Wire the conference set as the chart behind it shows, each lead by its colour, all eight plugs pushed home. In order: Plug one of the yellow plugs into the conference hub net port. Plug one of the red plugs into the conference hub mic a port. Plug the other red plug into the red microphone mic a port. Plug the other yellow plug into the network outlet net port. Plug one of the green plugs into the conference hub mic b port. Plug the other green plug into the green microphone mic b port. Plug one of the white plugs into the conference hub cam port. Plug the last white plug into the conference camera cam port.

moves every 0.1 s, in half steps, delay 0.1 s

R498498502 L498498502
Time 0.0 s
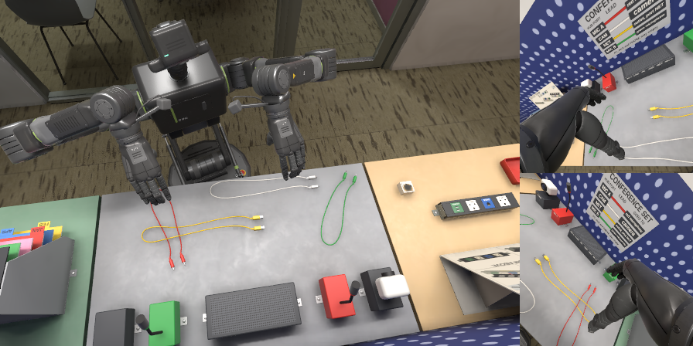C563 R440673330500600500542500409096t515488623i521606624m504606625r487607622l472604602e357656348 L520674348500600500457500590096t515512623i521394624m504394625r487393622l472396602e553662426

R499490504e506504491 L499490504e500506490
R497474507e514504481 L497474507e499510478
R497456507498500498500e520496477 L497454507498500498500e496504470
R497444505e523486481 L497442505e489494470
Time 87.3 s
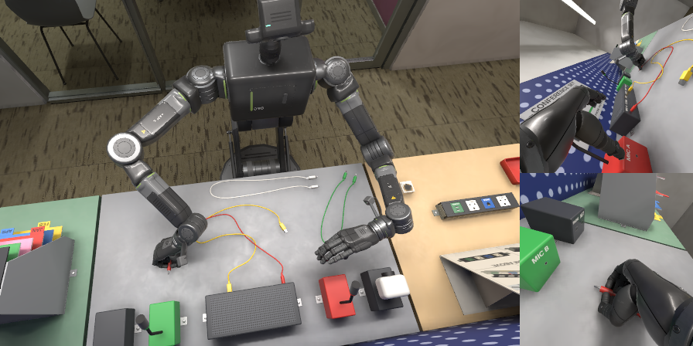C563 R431759286501592460400500498000t518535605i519556606m507543572r490540564l479539557e407685359 L564722292455573449583555505096t515512623i521394624m504394625r487393622l472396602e615724386

Rt500503499i500497499m500500497l501500498
Rm500500497r500500497l500500498
Rm500500497r500500497l500500498
Rm500500497l500500498
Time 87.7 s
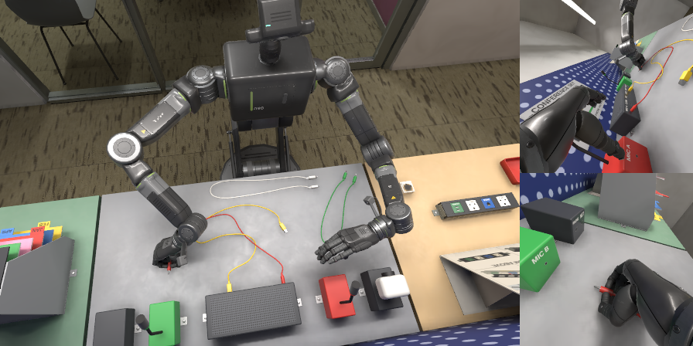C563 R431759286501591460400500498000t518535605i519557607m507544568r491540561l479540555e407685359 L564722292455573449583555505096t515512623i521394624m504394625r487393622l472396602e615724386

Rm500500497r500501497l500501498
hold
Rm500501498l500501499
Rr499501499l500501499
hold
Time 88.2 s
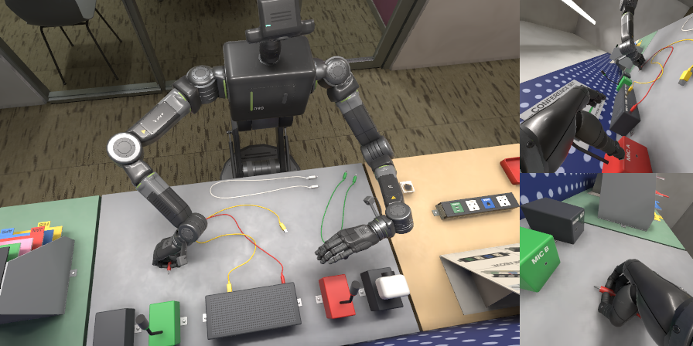C563 R431759286501591460400500498001t518535605i519557607m507544563r490541557l478541552e407685359 L564722292455573449583555505096t515512623i521394624m504394625r487393622l472396602e615724386

hold
R500492500m500501499r500502499
R500482500
R500466502
R505452503
R530448506499500494500
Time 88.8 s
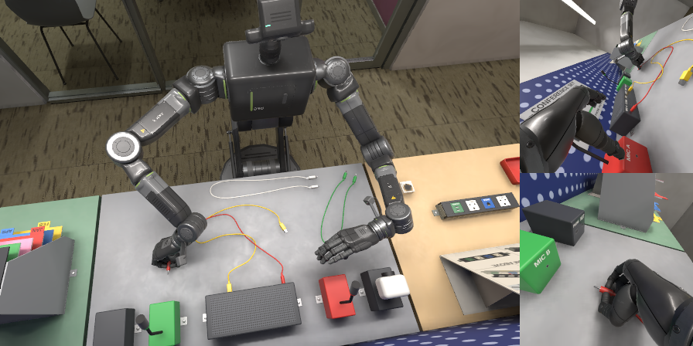C563 R431757286501592460400500498002t518535605i519557607m507545562r490543556l478542551e407684359 L564722292455573449583555505096t515512623i521394624m504394625r487393622l472396602e615724386

R561452509499498488500
R591464513503498483500
R608472516502496481500
R616480516502496479500e544490468
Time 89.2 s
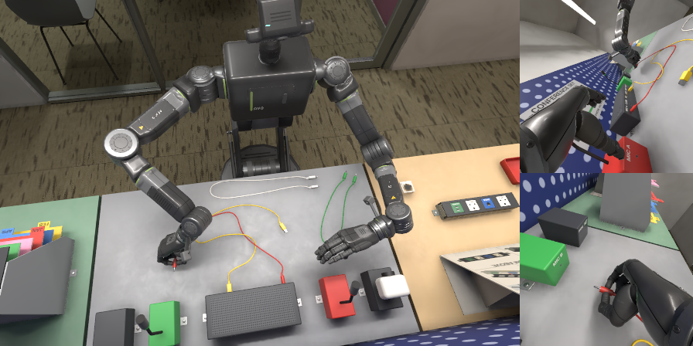C563 R441748287507591460400507497002t518535605i519557607m507545562r490543556l478542551e408681358 L564722292455573449583555505096t515512623i521394624m504394625r487393622l472396602e615724386

R616482516502496479500
R616480516504498479500
R614480519504498479500
R612482519502496479500
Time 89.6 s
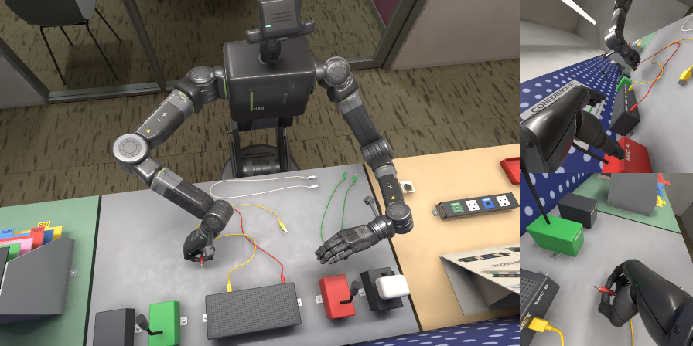C563 R464744290521590461402520495002t518535605i519557607m507545562r490543556l478542551e417679352 L564722292455573449583555505096t515512623i521394624m504394625r487393622l472396602e615724386

R614482519502496479500
R614482517502496479500
R614484517504496479500
R614492517503496477500
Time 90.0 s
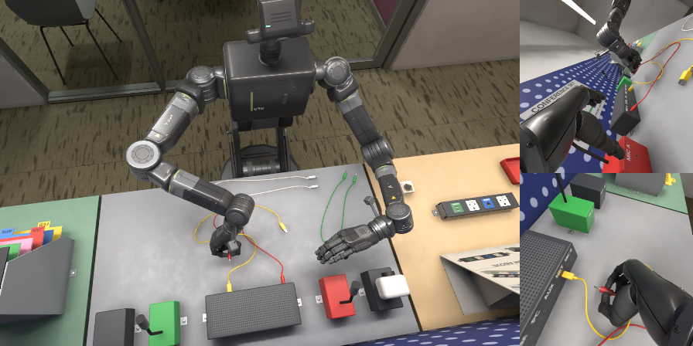C563 R487741293534587463406534493002t518535605i519557607m507545562r490543556l478542551e427680347 L564722292455573449583555505096t515512623i521394624m504394625r487393622l472396602e615724386

R614498517501498477500
R614504517502498479500t501504498i501496498
R614506517502496479500t501503499i501496499
R614508517502496479500e569514487
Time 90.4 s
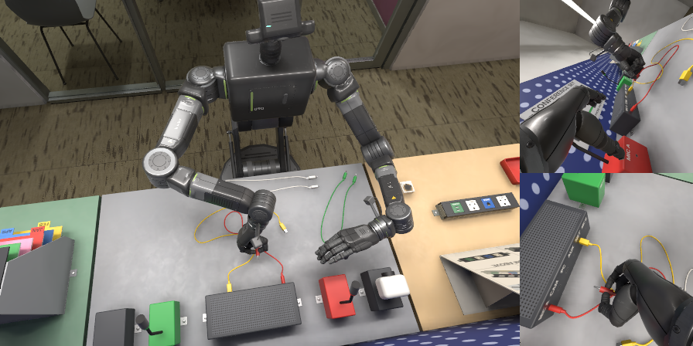C563 R510740296546582466412547493001t518535605i519557607m507545562r490543556l478542551e439682343 L564722292455573449583555505096t515512623i521394624m504394625r487393622l472396602e615724386

R614508517501496477500t501505498i501495498 L500498502
R612508517501496477500t501506497i501494497 L508500500507500505500
R612508517501496477500t501507497i501493496 L520504500516498507500
R612508517502498479500t501508496i501492495 L532508497523498511500
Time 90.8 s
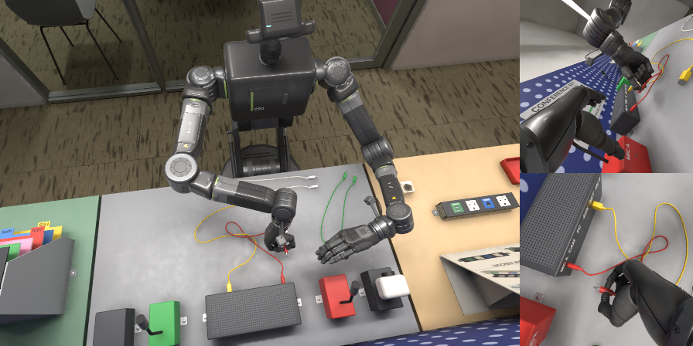C563 R534742300559575468420559491001t518535606i519556608m507545562r490543556l478542551e453685341 L565722292454574450583556506096t515512623i521394624m504394625r487393622l472396602e615724386

R614508517502498479500t501507497i501494497 L540512498528500515500
R611514511502498479500t501508496i501493496 L544514497532500516500
R602518501502496479500t501510496i502490495 L542514497532500516500
R571526479t501511495i502489494 L536510496527498513500
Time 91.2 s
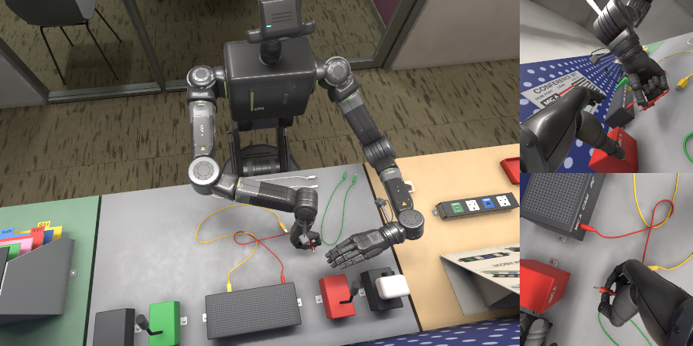C563 R557744302569566470429570491001t518535606i519556608m507545562r490543556l478542551e469690342 L572725291447577464577561517096t515512623i521394624m504394625r487393622l472396602e615721384

R534528460499498494500 L526508499522498510500
R507520466 L514504499513500505500
R497508484500500498500
hold
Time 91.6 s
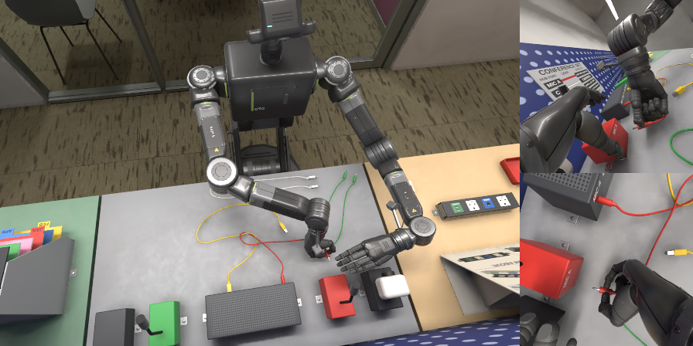C563 R567750297573562472433574491001t517535606i521556608m507545562r490543556l478542551e479694344 L578727291441577476572563527096t515512623i521394624m504394625r487393622l472396602e614718381

Rt501508496i499492496
Rt501505498i498495498
hold
Ri500495497
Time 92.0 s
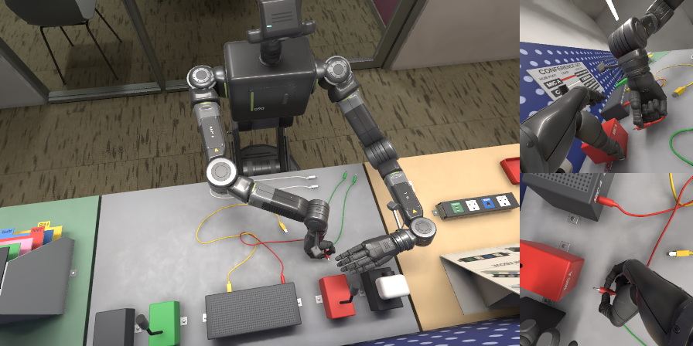C563 R567750297573562472434574491001t517535606i520556608m507545562r490543556l478542551e478694344 L578727291441577476572563527096t515512623i521394624m504394625r487393622l472396602e614717381

R496498501i501494497
hold
hold
hold
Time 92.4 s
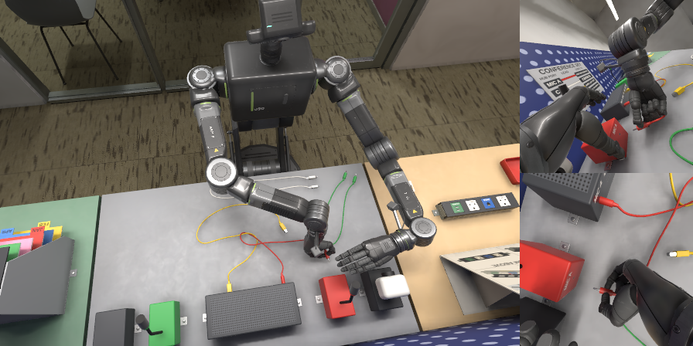C563 R567750297573562472434574491001t517535607i519556608m507545562r490543556l478542551e478694344 L578727291441577476573563527096t515512623i521394624m504394625r487393622l472396602e614717381

hold
hold
hold
hold
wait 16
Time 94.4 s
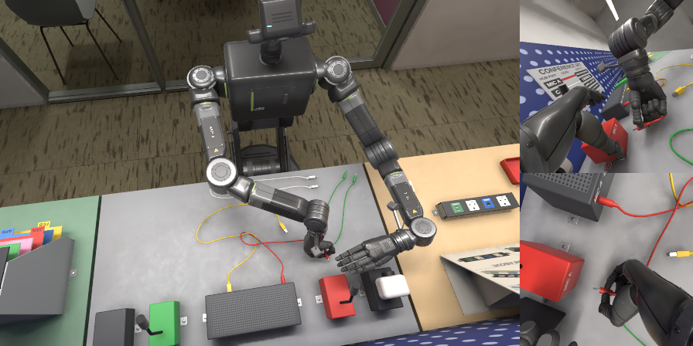C563 R567750297573562472434574491001t517535607i519556608m507545562r490543556l478542551e478694344 L578727291441577476573563527096t515512623i521394624m504394625r487393622l472396602e614717381

hold
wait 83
R498498500
R498498490500504500500
R500498480502506500500
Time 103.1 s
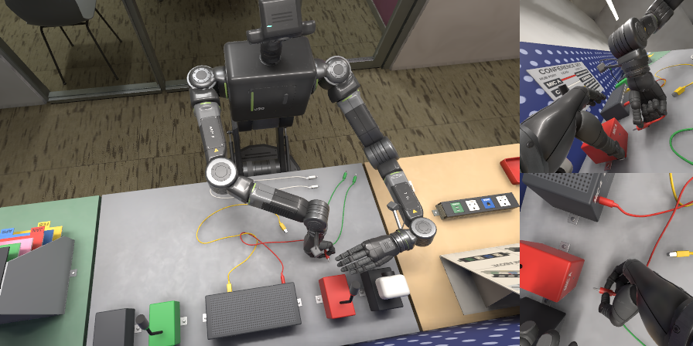C563 R567750296573562472434574491001t517535607i519556608m507545562r490543556l478542551e478694344 L578727291441577476573563527096t515512623i521394624m504394625r487393622l472396602e614717381

R502496471502508500500
R502496469502510500500 L498496502
R502496469502510500500
R500496471502508500500
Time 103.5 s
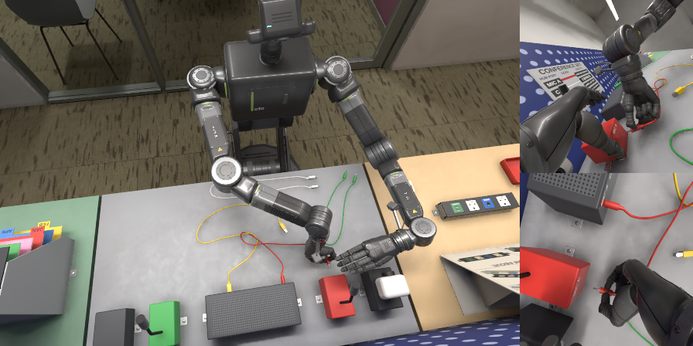C563 R568750291572562469433574495001t517535607i519556608m507545562r490543556l478542551e483694345 L578727291441577476573563527096t515512623i521394624m504394625r487393622l472396602e614717381

R500496480
R499498486500502500500
R498498490
R498498492
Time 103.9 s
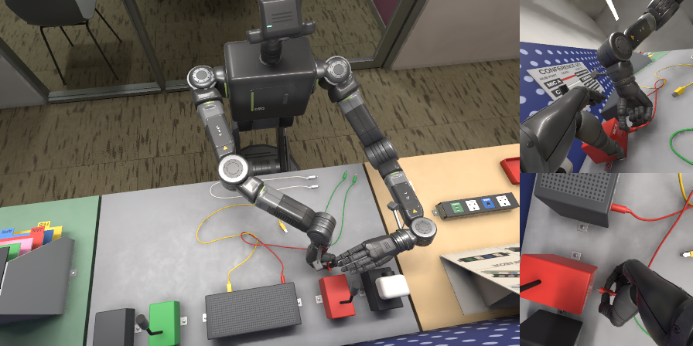C563 R568750286571563467433574498001t517535607i519556608m507545562r490543556l478542551e487694347 L578727291441577476573563527096t515512623i521394624m504394625r487393622l472396602e614717381

R499496494
R498496492
R498496490
R500498490t501506497
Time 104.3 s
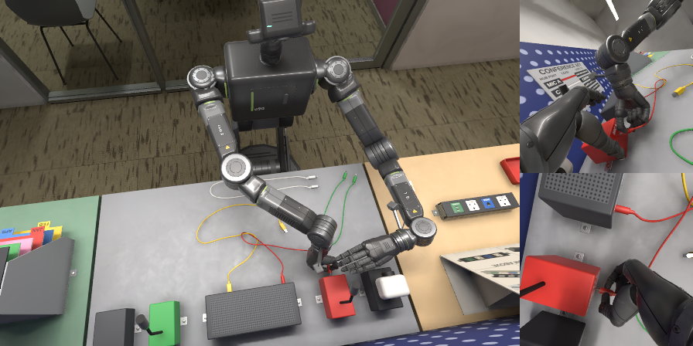C563 R568750285570563467433574498001t517535606i519556608m507545562r490543556l478542551e489694348 L578727291441577476573563527096t515512623i521394624m504394625r487393622l472396602e614717381

R498498492t502507497i501493496
Rt502508496i501492495
Rt503510496i502491495
Rt502511495i502490494
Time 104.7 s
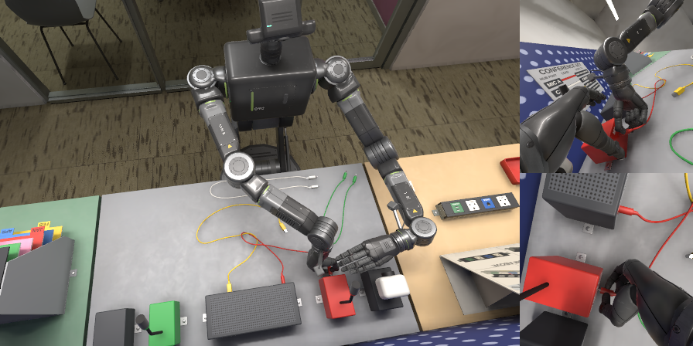C563 R568750283570563467433574498001t516535606i519556608m507545562r490543556l478542551e491694348 L578727291441577476572563527096t515512623i521394624m504394625r487393622l472396602e614717381

Rt502512494i502489493
Rt502510495i501490494m500499501r500500501
Rt502505497i500497497m500499505r500499502l500500502
Rt502498500i499504499m500500507r500499505l501497505
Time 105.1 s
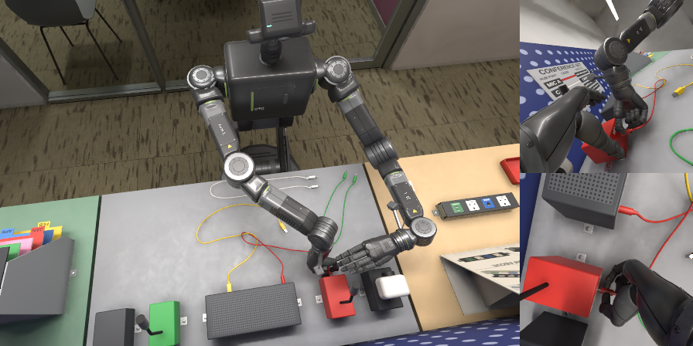C563 R568750283570563467433574498000t516535606i520556608m507545563r490543556l478542551e491694348 L578727291441577476573563527096t515512623i521394624m504394625r487393622l472396602e614717381

Rt501496501i499507500m500499506r500498505l500498505
Rt501495501i499507500r500499504l500499503
Ri499504500m500499505l500500502
Rr500500502
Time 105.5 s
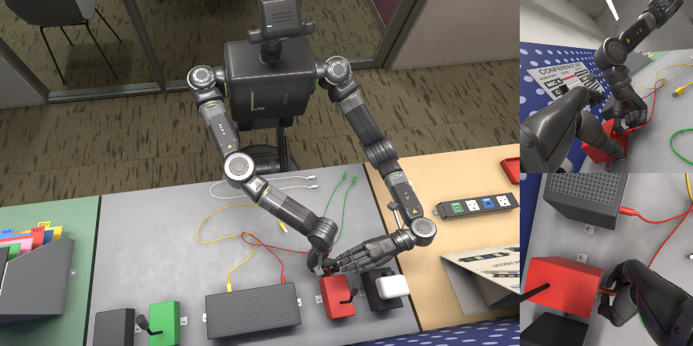C563 R568750283570563467433574498006t517532607i518562608m507544570r490541562l478539556e491694348 L578727291441577476573563527096t515512623i521394624m504394625r487393622l472396602e614717381

Rr500500502l501500502
R498498509t500501500r500500502
R498498519r500500502l500500502
R496498528i500499500
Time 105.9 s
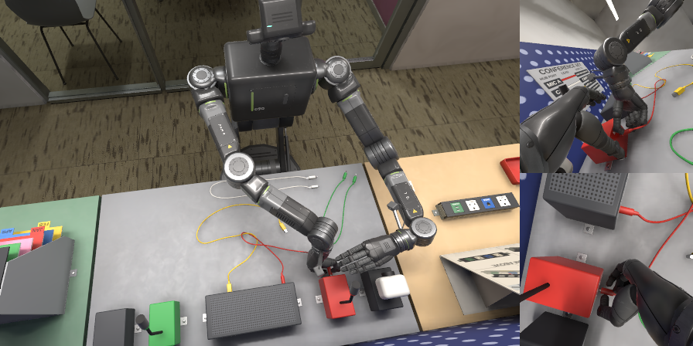C563 R568750283570563467433574498008t517530607i518564608m507543574r490541564l479539558e491694348 L578727291441577476573563527096t515512623i521394624m504394625r487393622l472396602e614717381

R495498532r500499501l500500501
R493498524r500499501
hold
R497496505r500500501
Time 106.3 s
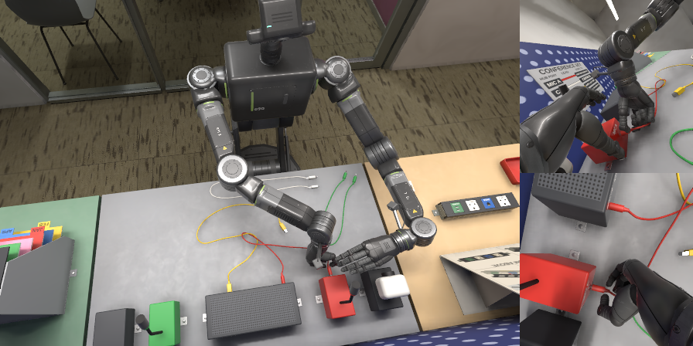C563 R568750288570563467433574498007t517531607i518563608m507543574r490540565l478539559e486694346 L578727291441577476573563527096t515512623i521394624m504394625r487393622l472396602e614717381

hold
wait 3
R497498505r499500500
hold
hold
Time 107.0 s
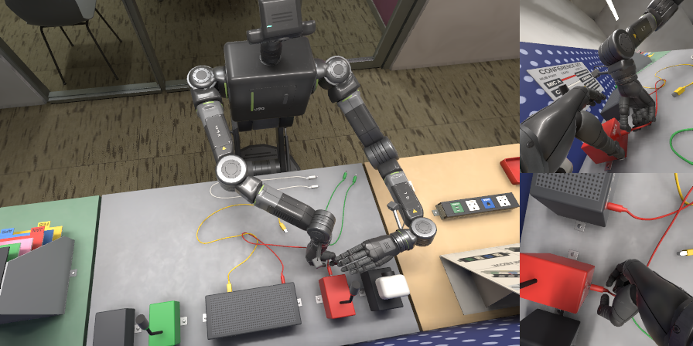C563 R568750288570563467433574498007t517531607i518563608m507543574r490540566l479539560e486694346 L578727291441577476573563527096t515512623i521394624m504394625r487393622l472396602e614717381

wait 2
R498496502
Rr501500500
hold
Rt500505500i500495500
hold
R498498500i500495500
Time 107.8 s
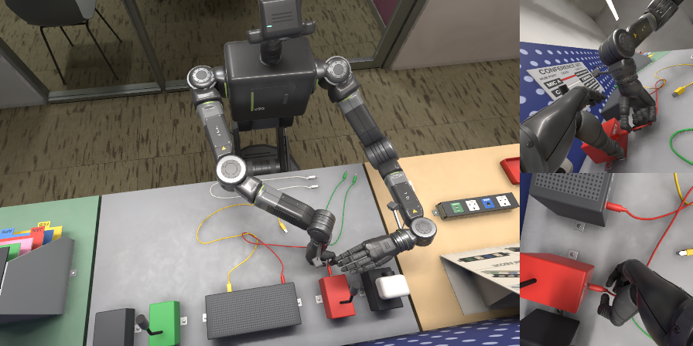C563 R568750289570563467433574498004t517534607i518561608m507543574r490540566l479539560e485694346 L578727291441577476573563527096t515512623i521394624m504394625r487393622l472396602e614717381

Ri500495500
Ri500495500
Rt500501500i501495500
Rt500502500i500500499
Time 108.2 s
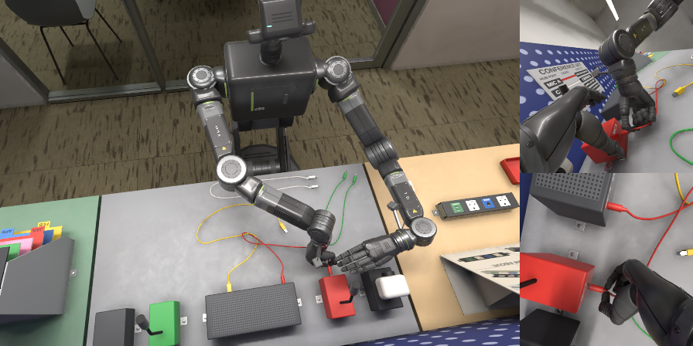C563 R568750288570563467433574498000t517536607i519555608m507543574r490540566l479539560e486694346 L578727291441577476573563527096t515512623i521394624m504394625r487393622l472396602e614717381

Rt500503499i500501499
Rt501502498i501496498
Rt501505496i501491496m500500498r500500497l500500498
Rt502508495i502489495m500500497l501500497
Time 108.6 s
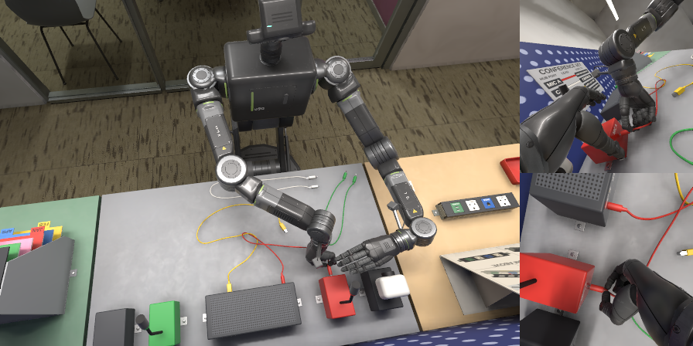C563 R568750288570563467433574498000t517537606i519555608m507543574r490540566l479539560e486694346 L578727291441577476573563527096t515512623i521394624m504394625r487393622l472396602e614717381

Rt501507496i502492496m500500497r500500497
Rm500500497r500500497l501501497
Ri501492496m500500497r500500497
R498496498t501509495i500491494m500500497r500500497l500500498
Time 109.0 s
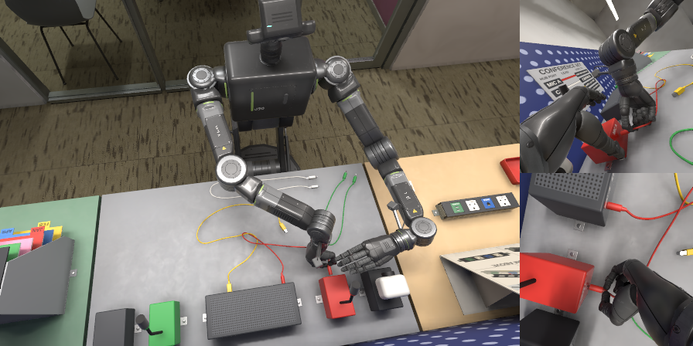C563 R568750289570563467433574498000t518537606i521554608m507544570r490540562l479540556e486694346 L578727291441577476573563527096t515512623i521394624m504394625r487393622l472396602e614717381

Rt501510495i500489494m500500497r500500497l500500498
Rt501511494i500489493m500500497l500500498
R499494496m500500497r500501497l500501498
Ri502489493m500500497l500501498
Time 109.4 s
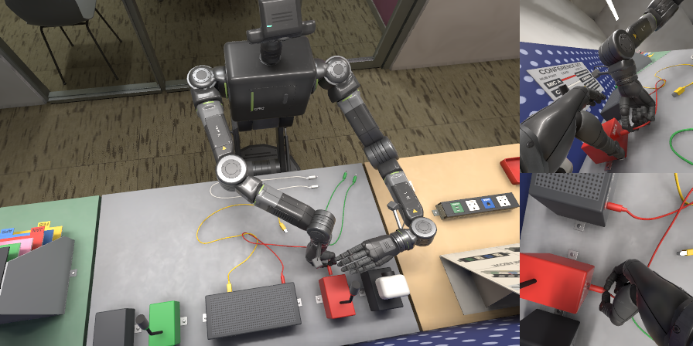C563 R568750288570563467433574498000t517537606i519553608m507544566r491540559l479540553e486694346 L578727291441577476573563527096t515512623i521394624m504394625r487393622l472396602e614717381

Rm500501498
Rr499501499l500501499
hold
R496498499
Rm500501499r500502499
R497498495
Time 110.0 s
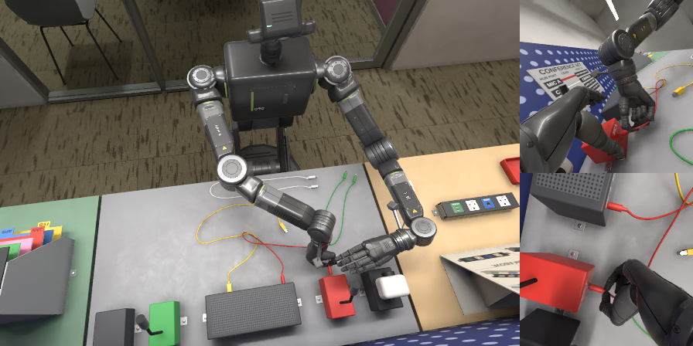C563 R568750288570563467433574498000t517537606i519553608m507545563r490541557l478542551e486694346 L578727291441577476573563527096t515512623i521394624m504394625r487393622l472396602e614717381

R496496493
R498496490
R496496489
R497498486
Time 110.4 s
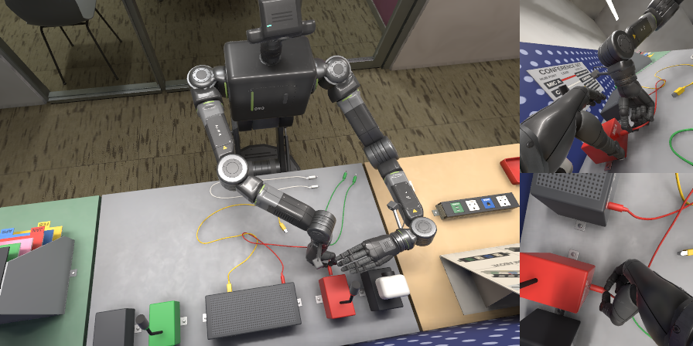C563 R568750288570563467433574498000t517537606i519553608m507545562r490543556l478542551e487694346 L578727291441577476573563527096t515512623i521394624m504394625r487393622l472396602e614717381

R495496485
R496496482
hold
hold
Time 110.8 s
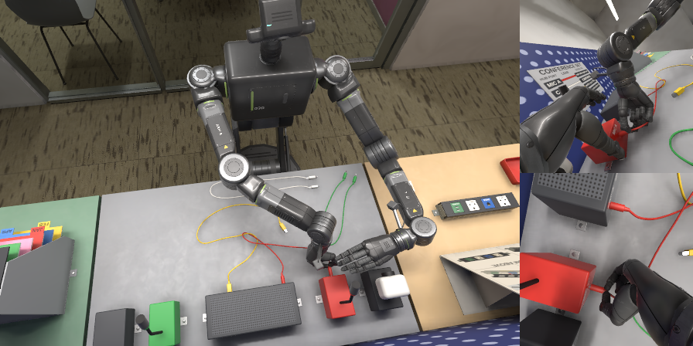C563 R568750287571563467433574498000t517537606i519553608m507545562r490543556l478542551e488694347 L578727291441577476573563527096t515512623i521394624m504394625r487393622l472396602e614717380

R496496489
hold
hold
R496496491
R494496493
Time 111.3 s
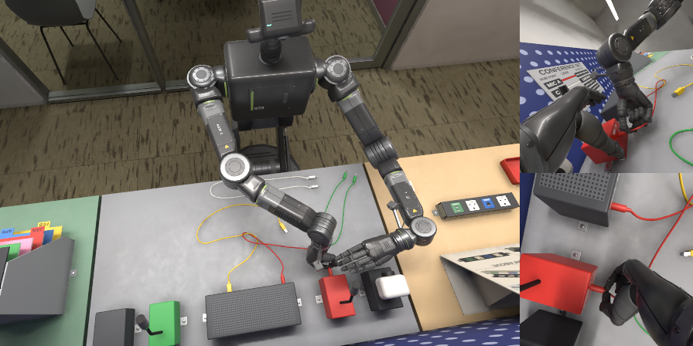C563 R568750287571563467433574498000t517537606i519553608m507545562r490543556l478542551e488694347 L578727291441577476573563527096t515512623i521394624m504394625r487393622l472396602e614717380

R495496497
R496496501
R495496505
hold
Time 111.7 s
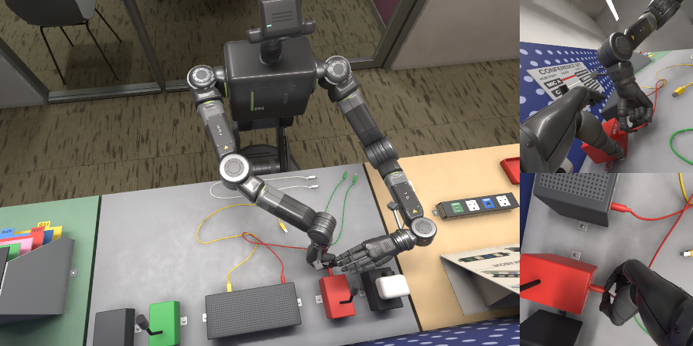C563 R568750287571563467433574498000t517537606i519553608m507545562r490543556l478542551e488694347 L578727291441577476573563527096t515512623i521394624m504394625r487393622l472396602e614717380

R497496505
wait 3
Rt502510494i502491494m500499501r500500501
Rt501503498i500499497m500500502r500499502l501499503
Rt501496500i499508500m500497507r500499505l501497505
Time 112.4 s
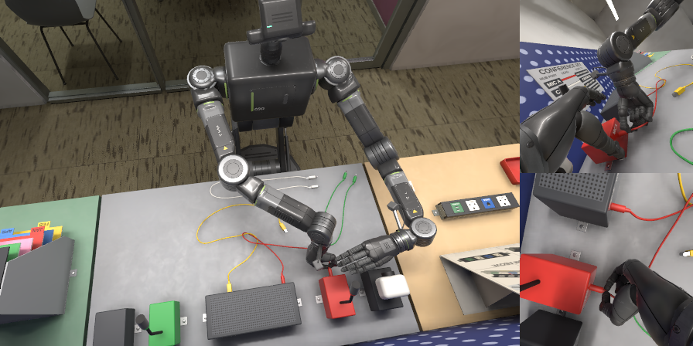C563 R568750287570563467433574498000t517537606i519553608m507545563r490543556l478542551e487694347 L578727291441577476573563527096t515512623i521394624m504394625r487393622l472396602e614717381

Rt501493501i499510500m499499510r500498505l500498504
Rt500492502i499510501r500499505
Rt499496500i499505500r500499504l500500502
Rt500499499m500500502r500499505
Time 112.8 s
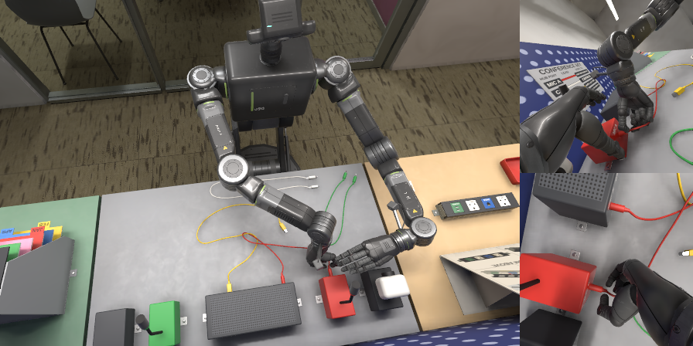C563 R568750287570563467433574498009t518530607i518563608m506544573r490541562l478539556e487694347 L578727291441577476573563527096t515512623i521394624m504394625r487393622l472396602e614717381

Rr500500505
R495496503r499500505l500500502
R490490508i500499500
R479482515
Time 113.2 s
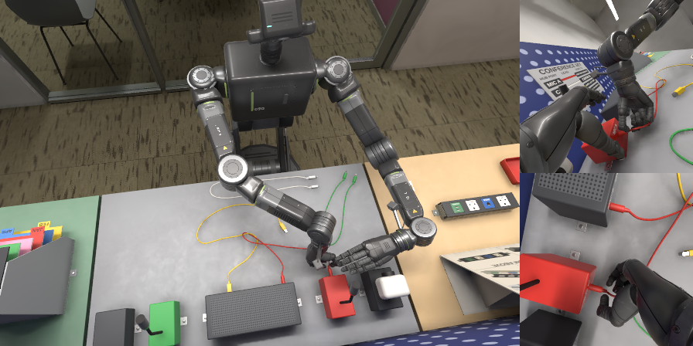C563 R568750287570563467433574498009t518530606i518564608m506543574r490540568l478539558e487694346 L578727291441577476573563527096t515512623i521394624m504394625r487393622l472396602e614717381

R468470523r500500501l501500501
R461458537r501500500
R464442553r501500498
R474438561
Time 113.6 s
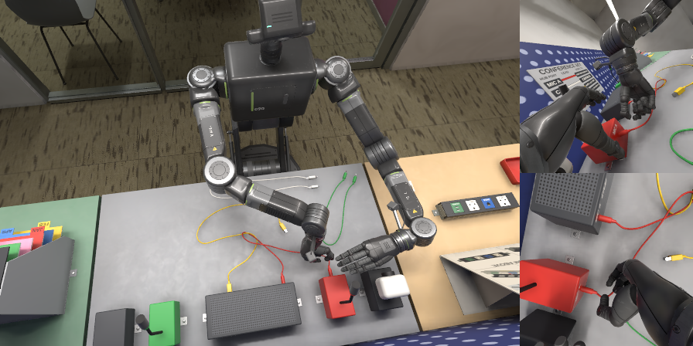C563 R562744293570563467433574498008t518530606i518564608m506543574r490540569l479539560e477692343 L578727291441577476572563527096t515512623i521394624m504394625r487393622l472396602e614717381

R484440559r500500498
R491456543r500500498
R497476523
R497492507
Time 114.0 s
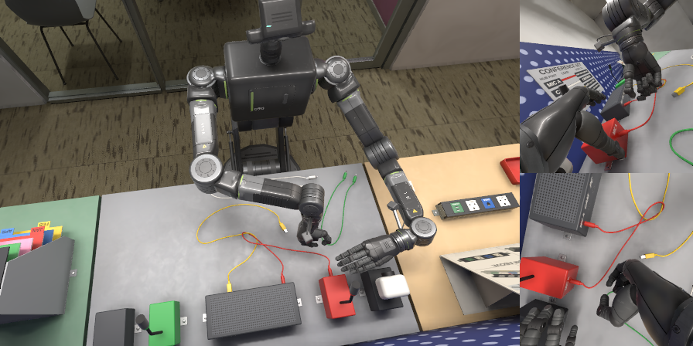C563 R559734302570563467433574498008t518530606i518564608m506543574r490540567l479539560e469686341 L578727291441577476572563527096t515512623i521394624m504394625r487393622l472396602e614717381

hold
hold
hold
B500496501
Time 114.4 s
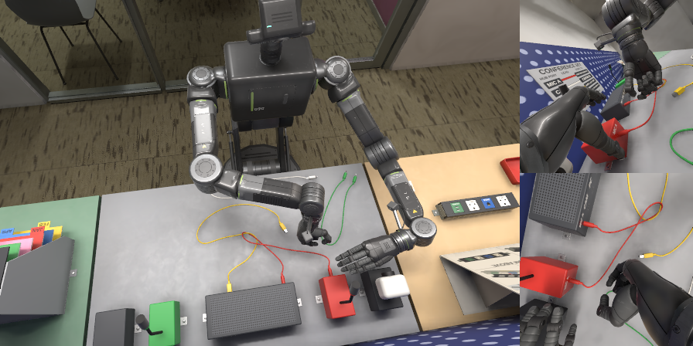C563 R559734302570563467433574498008t518530606i518564608m506543574r490540566l479539560e469686341 L578727291441577476573563527096t515512623i521394624m504394625r487393622l472396602e614717381

B499488503
B498478505
B498469507
B498461509
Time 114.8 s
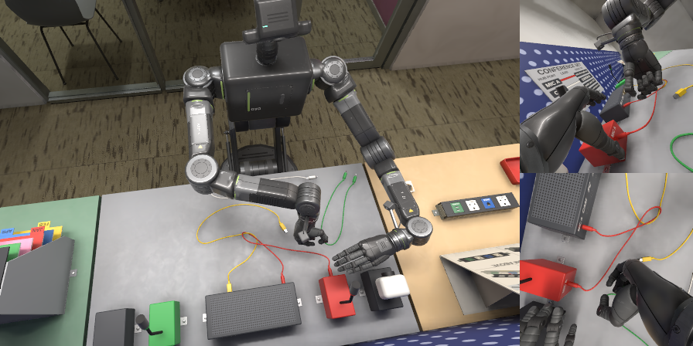C563 R555734302571563468433574498008t518530606i518564608m506543574r490540566l479539560e465686341 L574727291441577475572564528096t515512623i521394624m504394625r487393622l472396602e610717381

B498453511
B497447513
B497441514
B496435515
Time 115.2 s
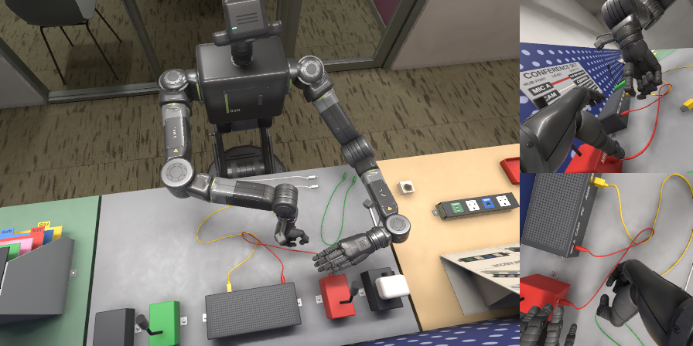C563 R539734302572563470433574496008t518530606i518564608m506543574r490540566l479539560e450686337 L559727291442577474571563530096t515512623i521394624m504394625r487393622l472396602e594717382

B496431516
B496429516
B496427517
B496427517
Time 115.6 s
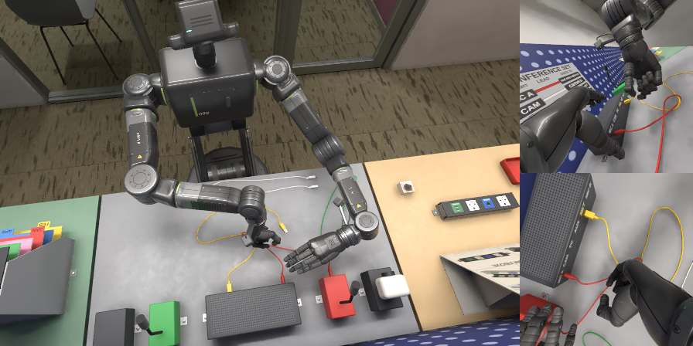C563 R516733300573563473433574492008t518530606i518564608m506543574r490540566l479539560e426686332 L536727291444577471570563533096t515512623i521394624m504394625r487393622l472396602e568717383

B496427517
B497429517
B497433516
B497436515
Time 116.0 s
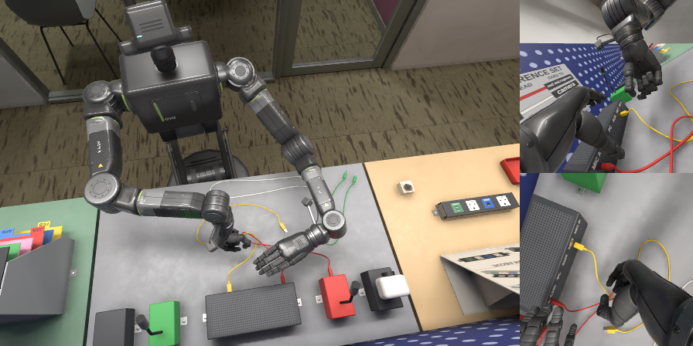C563 R493733297574563477434574489008t518530606i518564608m506543574r490540566l479539560e402686325 L514727289445577468568563537096t515512623i521394624m504394625r487393622l472396602e541717383

B496441513
B497447512
B497455511
B498462509
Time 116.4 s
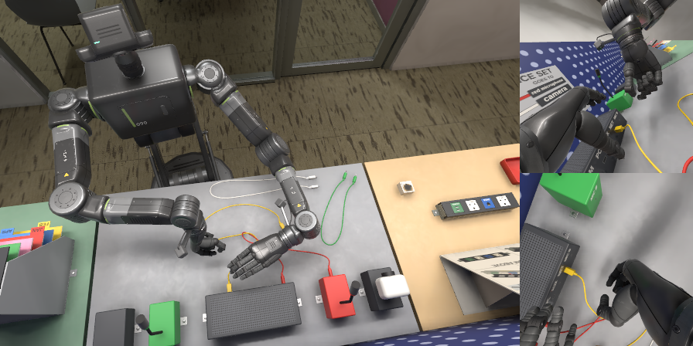C563 R475733294575563480434574487008t518530606i518564608m506543574r490540566l479539560e382686318 L496727287447577466567563539096t515512623i521394624m504394625r487393622l472396602e518717381

B498470507
B499479505
B499489503
hold
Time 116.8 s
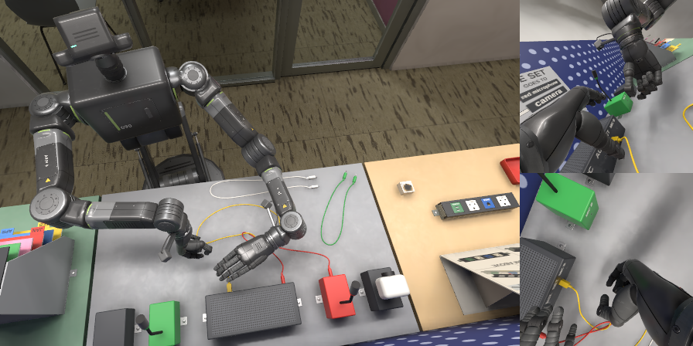C563 R466734292576563481435574485008t518530606i518564608m506543574r490540566l479539560e371686314 L487727285447578465566563541096t515512623i521394624m504394625r487393622l472396602e506717380

B500499500
B500499500
B500497501
B500496501
